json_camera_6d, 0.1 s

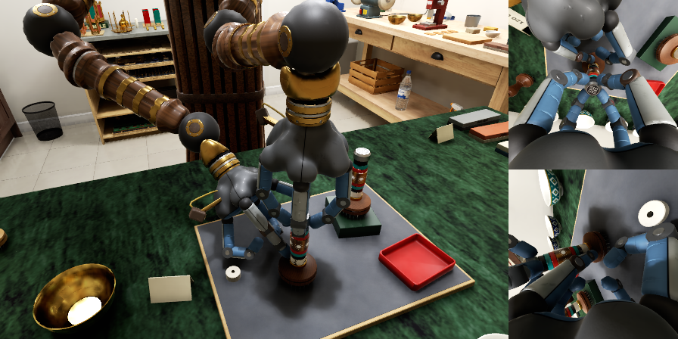R 57 150 613, 59 79 -13, 15 5 99, 15, tips 0 -1 179, 35 0 132, 0 34 132, -34 0 132. L 78 80 539, 3 84 55, 21 -54 82, 25, tips 0 22 177, 23 0 177, 0 -22 178, -22 0 177. Base. Camera 527, -3 -83 -55
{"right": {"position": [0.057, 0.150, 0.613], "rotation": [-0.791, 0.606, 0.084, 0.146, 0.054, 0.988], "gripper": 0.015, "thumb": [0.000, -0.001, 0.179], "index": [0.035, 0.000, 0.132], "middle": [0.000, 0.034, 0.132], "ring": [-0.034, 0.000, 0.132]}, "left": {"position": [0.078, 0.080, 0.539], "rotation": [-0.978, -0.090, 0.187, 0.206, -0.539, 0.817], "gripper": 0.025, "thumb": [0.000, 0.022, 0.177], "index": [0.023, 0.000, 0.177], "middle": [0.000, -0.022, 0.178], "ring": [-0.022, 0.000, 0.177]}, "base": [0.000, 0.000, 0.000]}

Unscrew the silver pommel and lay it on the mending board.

{"right": {"position": [0.058, 0.155, 0.617], "rotation": [-0.794, 0.601, 0.087, 0.143, 0.045, 0.989], "gripper": 0.013, "thumb": [0.000, 0.001, 0.178], "index": [0.035, 0.000, 0.132], "middle": [0.000, 0.034, 0.132], "ring": [-0.034, 0.000, 0.132]}, "left": {"position": [0.077, 0.080, 0.539], "rotation": [-0.978, 0.136, -0.157, -0.205, -0.529, 0.824], "gripper": 0.010, "thumb": [0.000, 0.000, 0.164], "index": [-0.009, 0.000, 0.157], "middle": [0.000, 0.010, 0.156], "ring": [0.008, 0.000, 0.157]}, "base": [0.000, 0.000, -0.001]}
